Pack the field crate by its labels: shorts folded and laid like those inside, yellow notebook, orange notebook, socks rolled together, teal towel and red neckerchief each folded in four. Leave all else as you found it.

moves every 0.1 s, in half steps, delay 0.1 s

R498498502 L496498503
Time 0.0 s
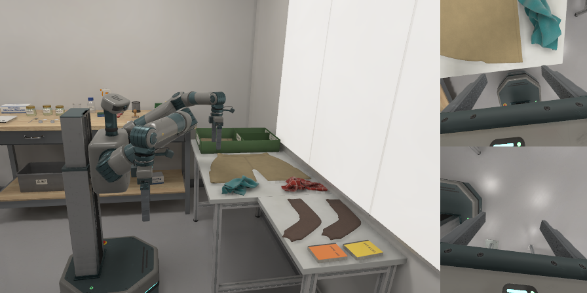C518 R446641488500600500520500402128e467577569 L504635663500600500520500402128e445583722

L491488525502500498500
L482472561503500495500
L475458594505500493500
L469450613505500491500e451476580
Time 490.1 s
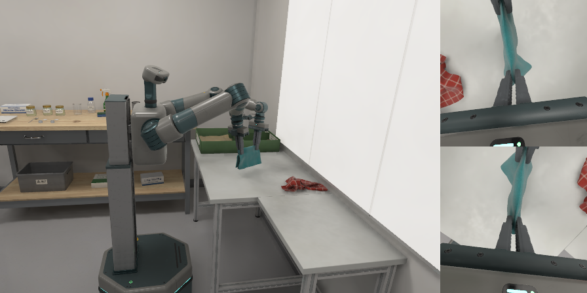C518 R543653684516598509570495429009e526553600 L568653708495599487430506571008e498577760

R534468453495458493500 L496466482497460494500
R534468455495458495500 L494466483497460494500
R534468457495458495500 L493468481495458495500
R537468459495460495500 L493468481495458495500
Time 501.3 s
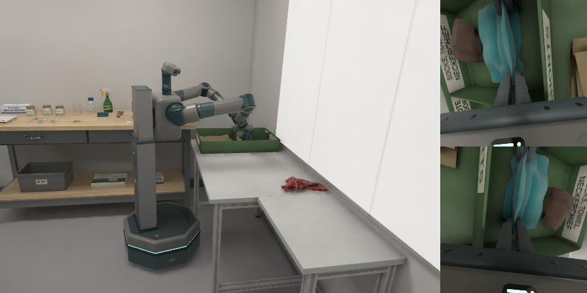C518 R575684813543587525587453517008e550581724 L570683848549587493414548484008e474586895

hold
hold
R498498498497502505500 L490502499499500508500
R496490499495502509500 L488494500499500510500
R494482499493502509500 L486486500498500512500
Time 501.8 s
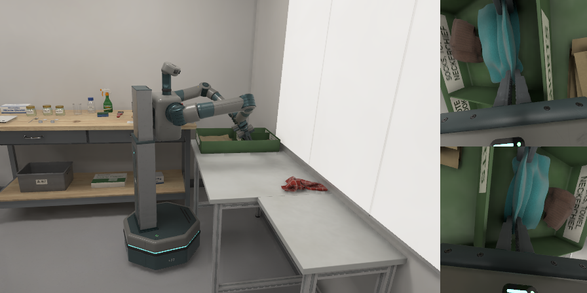C518 R575684813541588524587454517008e549581724 L570683847548587493413547483008e474585895

R492478499493502511500e494478513 L486482500498500514500
R486480498494502515500 L482484501498498516500
R481488497493500519500 L480488499497500521500e510496488
R477494497493500523500 L478494499495500523500e514500486
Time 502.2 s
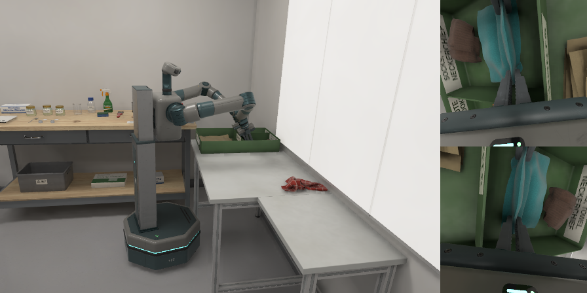C518 R574681813537590521590459517008e549578725 L568681848543590492410541483008e474584895

R477498495493500523500 L477496497493500525500
R477498497493500523500 L477498497493500525500
R475498495491500523500 L475498495493500525500
R475498495491500525500 L475498497495500525500
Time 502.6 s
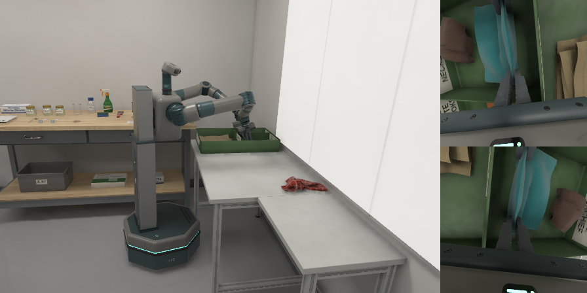C518 R571681813526595518594471518008e549578725 L565681847531595489406528482008e475583893

R475498495491502525500 L475498497495500525500
R475498495491502525500 L477500497495500525500
R479500495493500523500 L477500497493500523500
R484498498494500517500 L484498498494500517500
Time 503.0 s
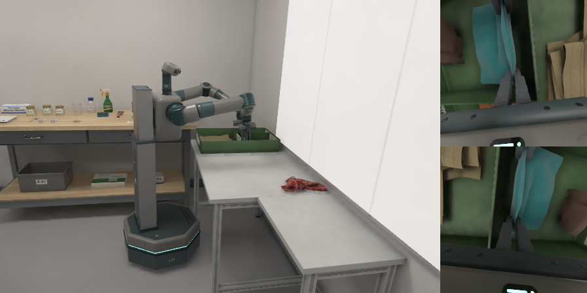C518 R567681813511599513597487519008e549581726 L561681847516598486403513481008e477586891

R490498497
L494498499
hold
L496498499
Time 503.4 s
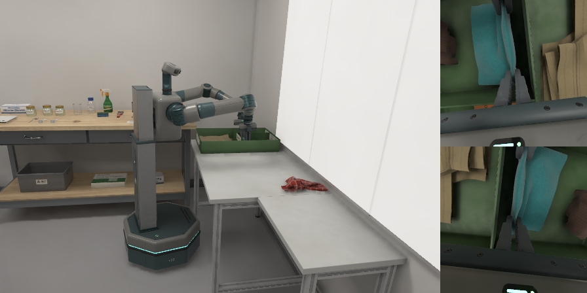C518 R565681813506599512598492519008e549582726 L559681847511598484402508481008e478587891

hold
R500500500500500498500 L500498500502500498500
R506500499501500492500 L506500503503500492500
R510500501502500486500 L510500503504500487500e496496503
R514500502504500483500 L513500504504500483500e495494505
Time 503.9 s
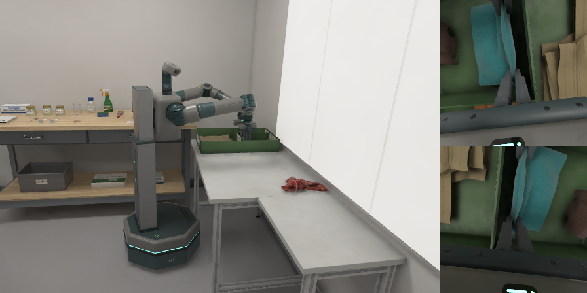C518 R566681813507599512598491519008e549581726 L560681847512598484402509481008e478587891

R516500502503500481500 L513498504503500481500e493494507
R516500502505500481500e495486509 L515498504503500479500e491496509
R512498502504500483500e495486509 L512498502504500483500e495498505
R508498501502500488500 Le498502502
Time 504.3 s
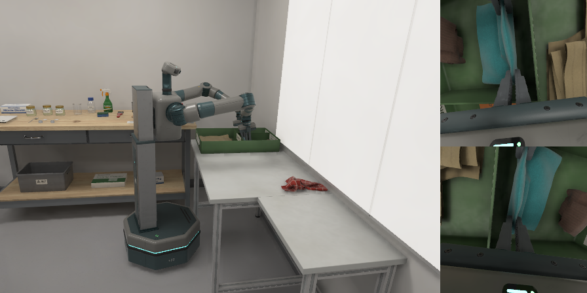C518 R569681813518597514596480519008e549578727 L562681848523596486404521482008e475585893

hold
R502498498
hold
hold
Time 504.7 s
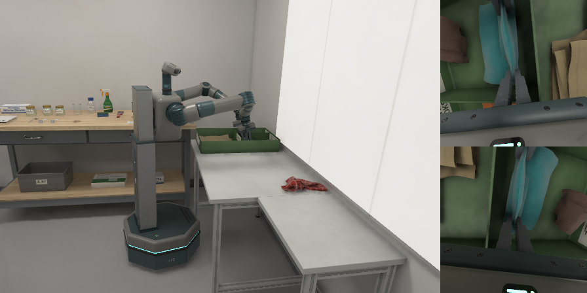C518 R569681813521597515595476518008e548578727 L563681848526596487404523482008e475585893

R500498498500502498516 L498498500502502498516
hold
hold
hold
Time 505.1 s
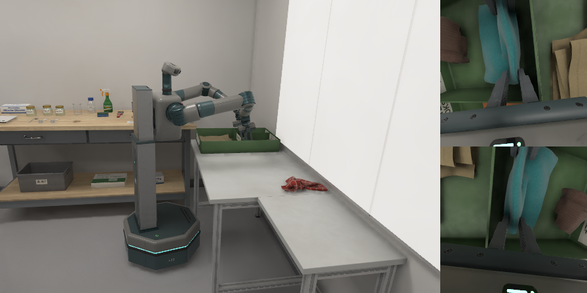C518 R570681813522597514595476518024e548578728 L563681848526596487405524483024e475585893

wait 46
R498496498 L498496498
R494482499500500502500 L495482497
R492466497 L494466497498500502500
R490452497500500502500 L492452497
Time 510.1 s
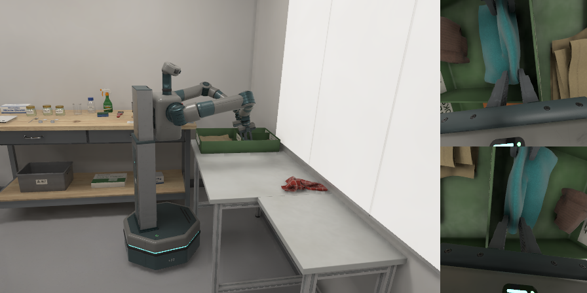C518 R569681813522597514595476518024e548577727 L563681848526596487405524483024e475584893

R490448497501500504500 L492448497499500504500e495476497
R498446500499500508500 L498446500499500506500
R508446501497500510500 L508446501497500510500
R516446502498500512500 L517446504498500512500
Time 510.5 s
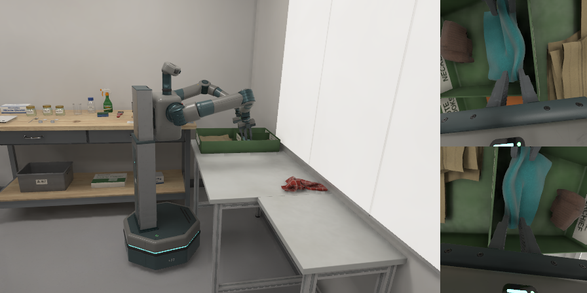C518 R568673813520597514596478518024e547574725 L562673848525596487404522482024e474580893

R517450504498500514500e499496506 L516448502498500514500
R510464503 L510464501
R504478501 L504478499
L500492500
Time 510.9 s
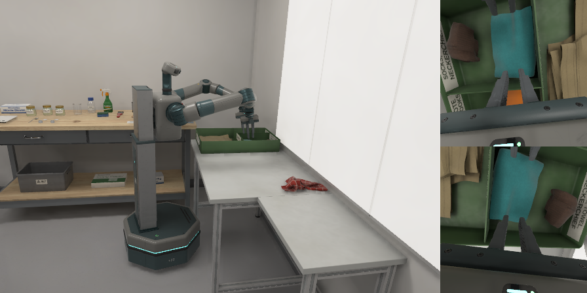C518 R571664814512598513597486518024e547572725 L565664848517597485403514482024e477578890

hold
L498498498500500500500
L498498498
R502518500499500504500 L502518498499500504500
R506552503497500510500 L508550499498500512500
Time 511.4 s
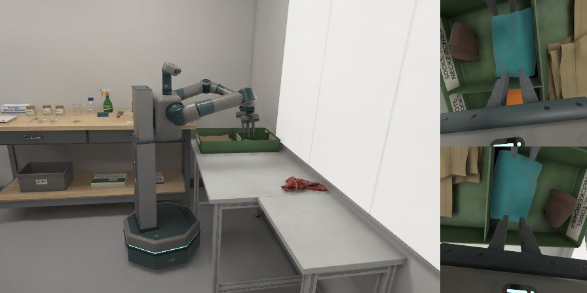C518 R571664814512598513597486518024e547572725 L565664848517598485403514482024e477578890

R511584507497500519500 L514584498497500519500e551572459
R516602510495500523500 L518602497495500523500e559586445
R513594508497500519500 L514594496497500519500
R506568503497500510500 L506568497
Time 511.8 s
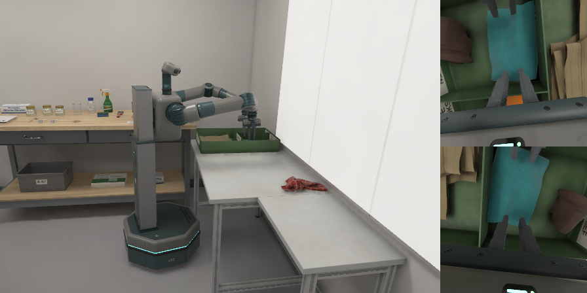C518 R573675815503599511598495518024e549582729 L567675848508598484402505482024e483587884

R500542500 L500542498
R496526499 L496526501
R498518498 L496520501
R500514500500500500500 L498514500
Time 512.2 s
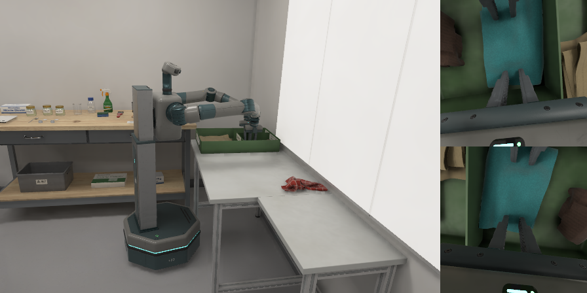C518 R574685815498599510598500518024e550589732 L568685848503598483402500482024e487594881

hold
hold
hold
R500504500 L500506502
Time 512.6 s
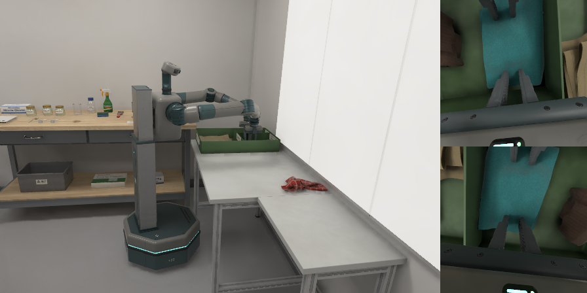C518 R574686815498599510598500518024e550591732 L568685848504598483402500482024e487595881

R502502500 L502502502
R508502501 L506502503
R514502502 L513504504
R521502503e498510514 L519504503
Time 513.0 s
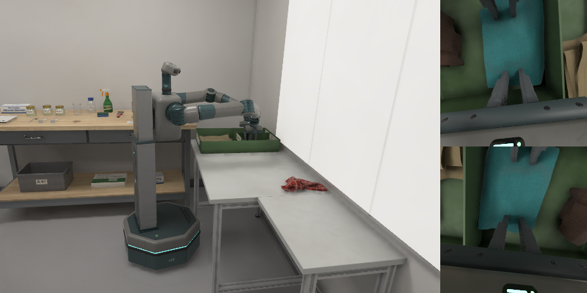C518 R575686815498599510598500518024e550591732 L569685848503598483402500482024e487596880

R523502505e496506517 L521504503
R519504503 L514504502
hold
R504502499500500498497
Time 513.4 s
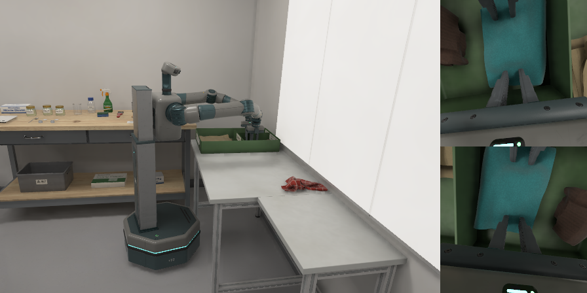C518 R578686816498599510598501518025e550591734 L572685849503598483402500482024e489597878

R502502500500500498509 L502502500
hold
hold
R500502498
hold
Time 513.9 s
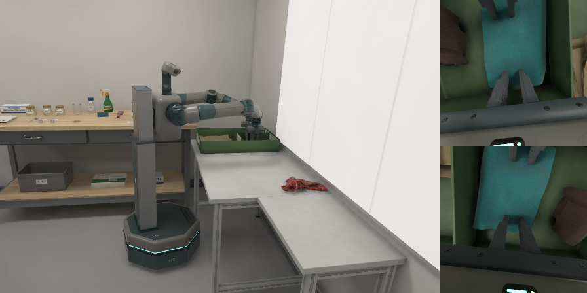C518 R578686816498599510598500518023e550591734 L572685849503598483402500482024e489598877

hold
R494502497 L494502497
R485502496 L485502496
R479502493 L479502495
R473502492 L473502494e492492513
R471502492 L471502492
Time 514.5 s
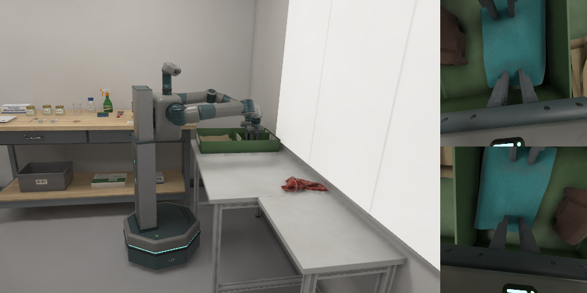C518 R577686816499599510598499518023e550590733 L571685848503598483402500482024e488596879

R471502492500500502500 L471502492
L477504495
hold
hold
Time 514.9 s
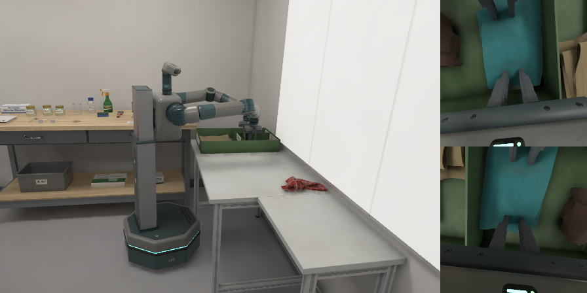C518 R574686815499599511598499518023e550589731 L567685847504598483402501482024e486594882

hold
R494470499 L498472498
R495436497 L500440500
R494408489500500498500e494448487 L497410505502500500500e492454499
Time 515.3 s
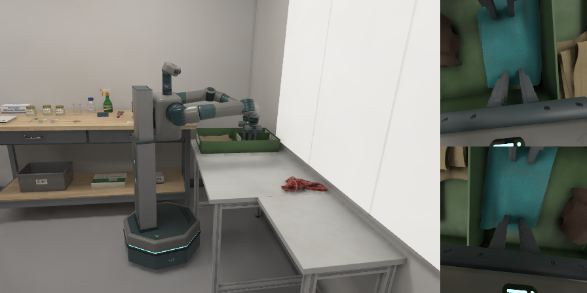C518 R573684815498599510598500518024e550589731 L567684847503598483402500482024e485594882

R495396477499500494512e491436477 L489398510506500497512e485438506
R493394467499500492500e490430469 L484394512507500495500e479430509
R493396463497500492512e489436465 L482396513507500495512e475434510
R491396463497500492500e487438463 L482396515507500495500e475436508
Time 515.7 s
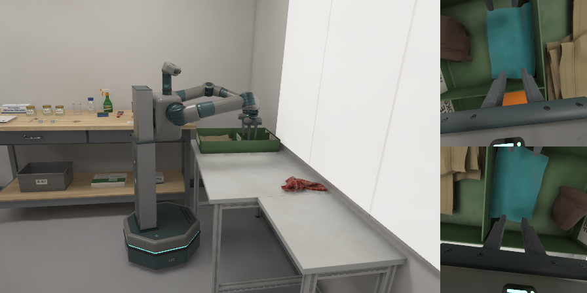C518 R572667811501599510598497518048e549578726 L566667849506599486402503482048e483584884

R491398463497500492512e485440466 L482398513507500493512e475440508
R491398463499500492500e483440464 L482396513507500493500e473440506
R491402465499500494500e483446468 L482402513e474446504
R492430475499500496500 L487428508504500497500e484466500
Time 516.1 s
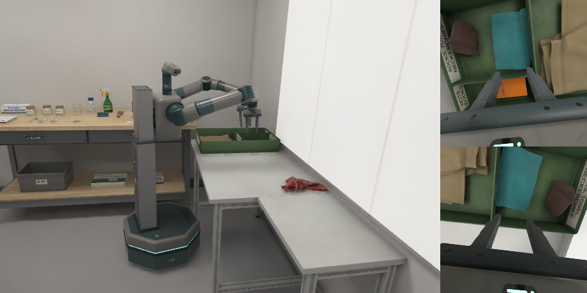C518 R571651805506599509598492518060e546567719 L563651851509599490402508482060e477572886

R496462486
L496488501502500500500
R500496500
hold
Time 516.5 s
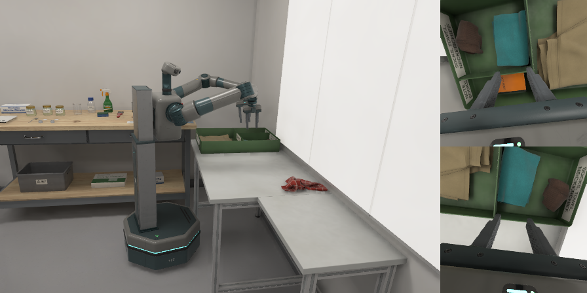C518 R571644803507599509598491518060e544562716 L562644852510599491402509482060e475567886

hold
hold
hold
L498500500
hold
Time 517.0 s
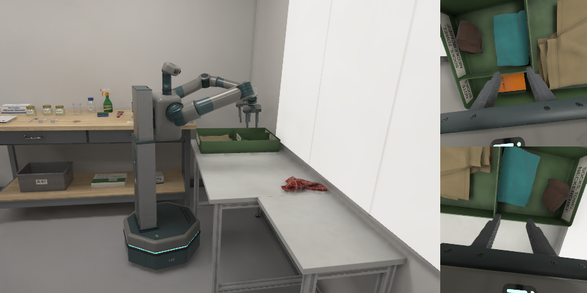C518 R571644803507599509598491518060e544562716 L562644852510599491402509482060e475567887

hold
hold
hold
L498498500 B499495499
B496487496
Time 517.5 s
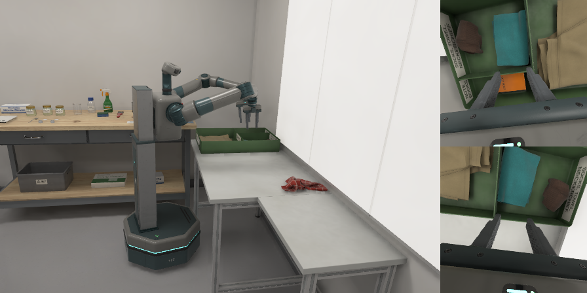C518 R571644803507599509598491518060e544562716 L562644852510599491402509482060e475567887

B493478494
B491469491
B488460489
R499498494500500500500 B486453486
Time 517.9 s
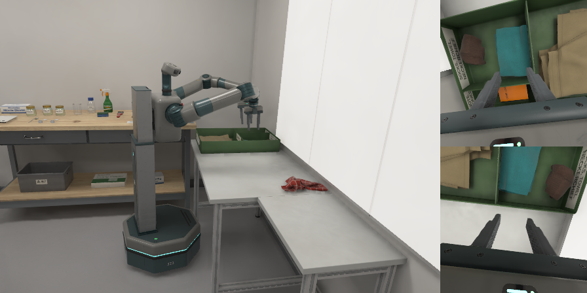C518 R573644786508599508598491516060e544562699 L566644835510599491402509485060e479567871

B484447485
B482442483
B481437482
B480434481
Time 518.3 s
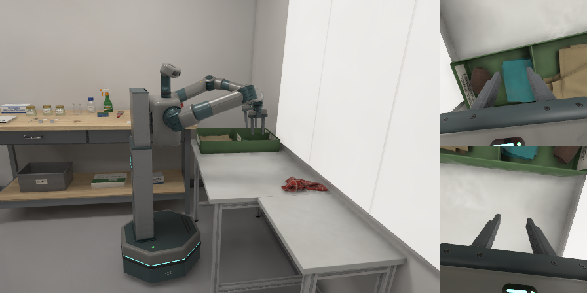C518 R577644757508599508599491511060e544562676 L571644807510599490401509489060e485567850

B480433481
B479433480
B480434481
B480437482
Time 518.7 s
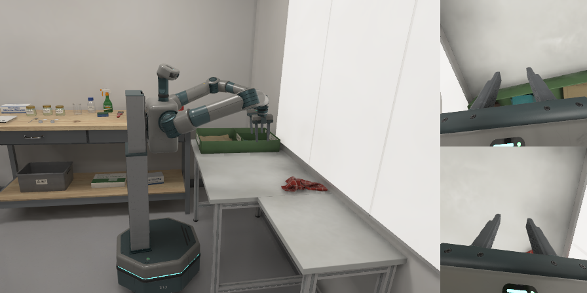C518 R580644717508599507599491506060e542562638 L577644767509599490401509495060e494567816

R496498503 B482441483
L496498503 B483446484
B485451486
B488458488
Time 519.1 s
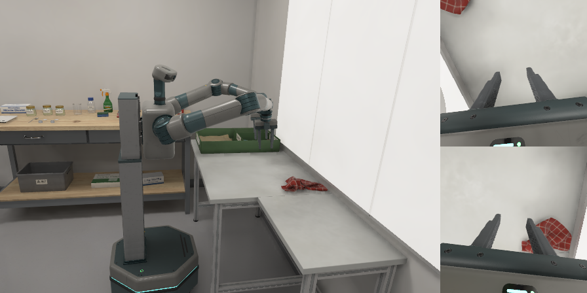C518 R580644682508599507600491501060e539562605 L580644732509599490400509500060e499567785

B491467490
B493476492
B495485495
B498493498
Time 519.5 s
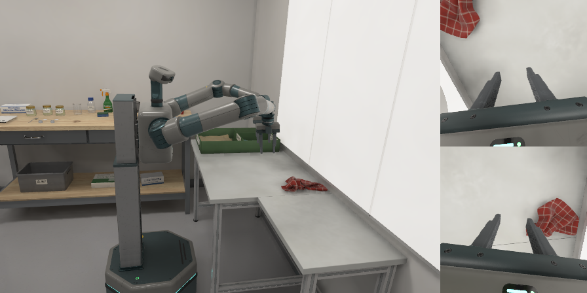C518 R580644664509599507600491498060e536562586 L581644714508599490400509502060e502567767

hold
R498498502
hold
hold
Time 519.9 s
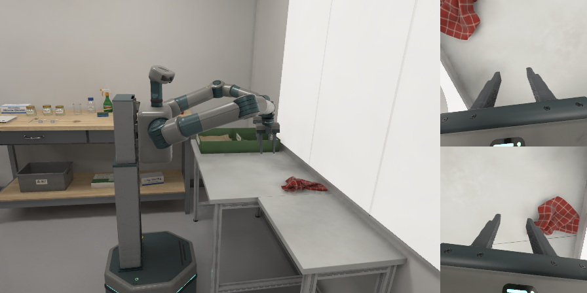C518 R579644663509599507600491498060e536562583 L581644714508599489400509503060e502567764

hold
hold
hold
R503510492504514497500
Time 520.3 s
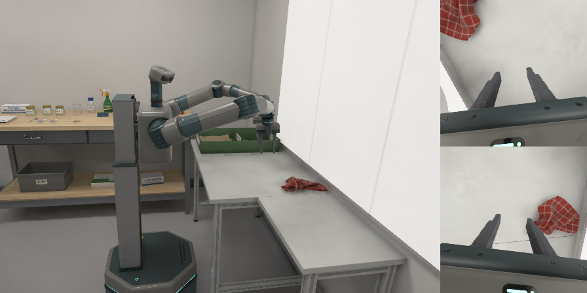C518 R579644663509599507600491498060e536562583 L581644713508599489400509503060e502567764

R508520483509528495500
R511530474513540494500
R512532470515544494500
R512534470515546492500e497510464
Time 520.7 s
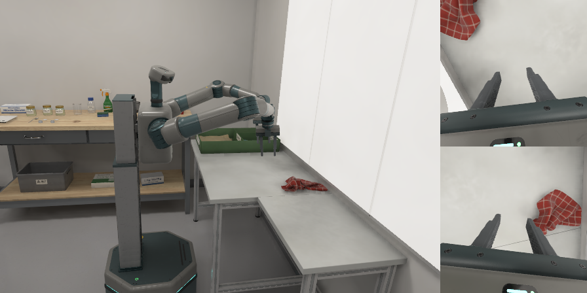C518 R581647660513599510598489482060e535563580 L581644713508599489400509503060e502567764

R512532472515546492500e496506468
R512532472513546492500
R512532472513544494500
R514534472515544492500
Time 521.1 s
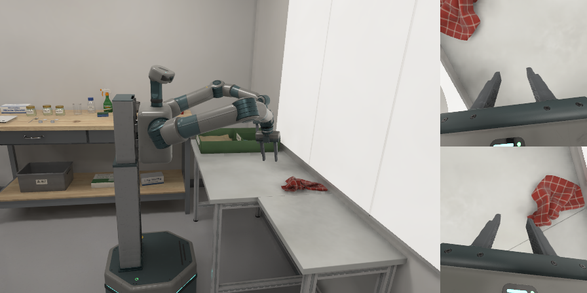C518 R583653656520597513589487456060e534563573 L581644713508599489400509503060e502567764

R514534470515544492500
R514532470515544492500e497510478
R512530470515544494500e499514482
R512532470515544494500e501522478
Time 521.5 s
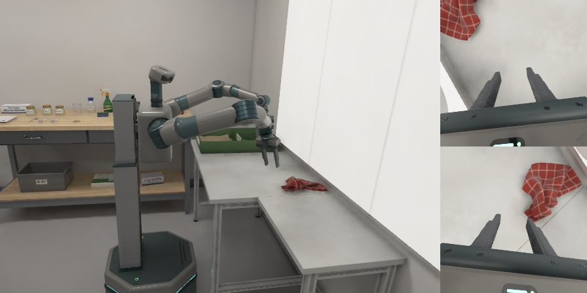C518 R586659651528595515574489434060e533565568 L581644713508599489400509503060e502567764

R512532470513546492500e506542473
R514534470513546492500
R514532470513546492500
R514532470515544492500
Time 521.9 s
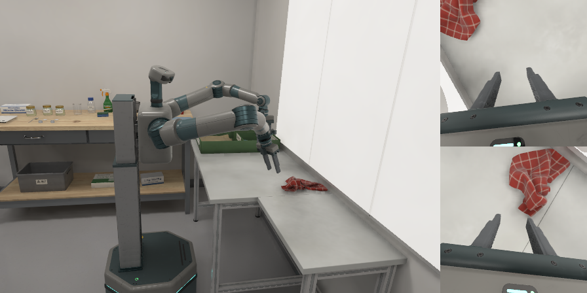C518 R589666645537592514551492414060e533571563 L581644713508599489400509503060e502567764

R514530470515544492500
R512532468515544492500
R512530470513542492500e505526493
R507522479509532495500
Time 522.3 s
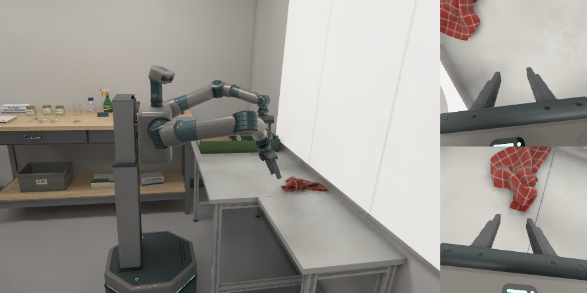C518 R591670640543589512530498405060e534575560 L581644713508599489400509503060e502567764

hold
hold
hold
R498498500
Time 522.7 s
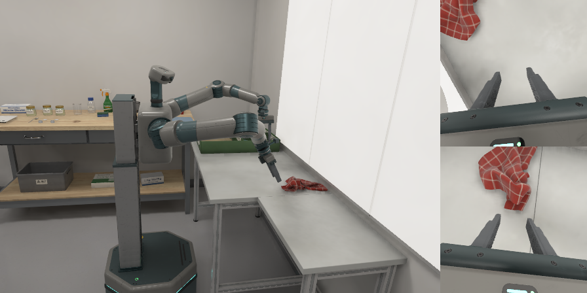C518 R592673638546588509520500402060e534577559 L581644713508599489400509503060e502567764

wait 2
R511514505497500510490 L521510477494492503500
R523530509495500523480 L546520453489484506500
R532544516492500531500 L565532434483478506500
R537550517493500535490 L575536429481474507500e558564413
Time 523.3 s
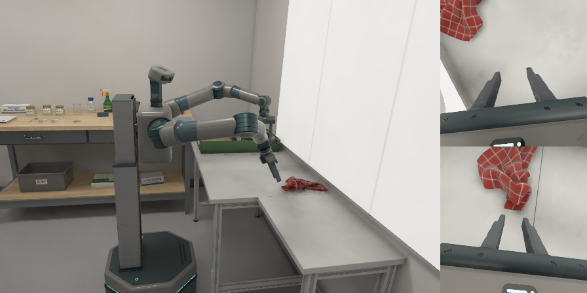C518 R593675639542590508520500402040e535578562 L583645710507599487400507499060e505569761

R535548517493500535500 L573534427481474507500e555568405
R531542518495500533500 L567530430481476507500e550566398
R520528513495500523500 L545520449486482504500e536554424
R509514509 L524510472e520532455
